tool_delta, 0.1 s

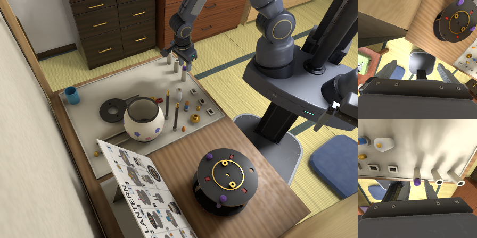R 78 766 832, 15 98 14, -66 0 75, 37. L 444 522 334, 0 100 0, -83 0 55, 110. Base. Camera 861, 5 81 58, 100 -7 0

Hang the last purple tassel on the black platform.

R500500503 L500500500500500500500 B500500500
